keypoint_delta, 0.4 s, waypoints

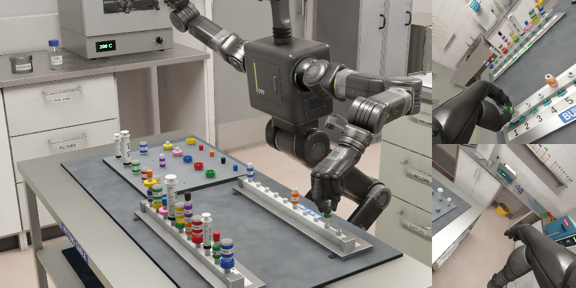R -270 260 2209, 0 100 0, -87 0 -50, 96, tips 15 -12 123, 21 106 124, 4 106 125, -13 107 122, -28 104 102. L 234 586 1223, 2 99 -14, 85 6 52, 7, tips 16 -33 124, 26 -55 126, 7 -55 125, -10 -43 56, -22 -42 51. Base. Camera 1534, -1 33 94, 100 2 0

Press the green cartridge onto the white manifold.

R500500501501500500501500500 L499509500495499495506500502t505478492i494519492m499508496r500500500l501502501 B500500500
